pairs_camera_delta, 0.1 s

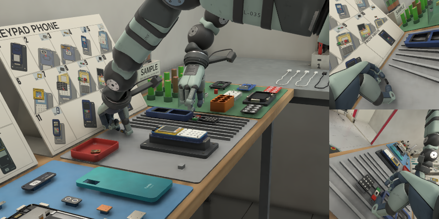R 80 2 1162, 7 97 24, -41 25 -88, 22, tips 13 16 90, 14 64 92, 5 37 62, -8 33 56. L -103 57 1101, 23 87 43, 63 20 -75, 13, tips 14 -21 91, 14 -56 92, 5 -37 62, -8 -34 55. Base. Camera 354, -2 -96 -28

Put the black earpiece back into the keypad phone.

R: position x=+0 y=+0 z=+0 grip=+1 thumb thumb_x=+0 thumb_y=+0 thumb_z=+0 index index_x=+0 index_y=+1 index_z=+0 middle middle_x=+0 middle_y=+1 middle_z=-1 ring ring_x=+0 ring_y=+0 ring_z=+0 | L: position x=+0 y=+0 z=+0 rotation rx=+0.0 ry=-0.1 rz=+0.0 grip=-2 thumb thumb_x=+0 thumb_y=-1 thumb_z=+0 index index_x=+0 index_y=+1 index_z=+0 middle middle_x=+0 middle_y=+0 middle_z=+0 ring ring_x=+0 ring_y=+1 ring_z=+0 | base forward=+0 left=+0 turn_left=+0.0
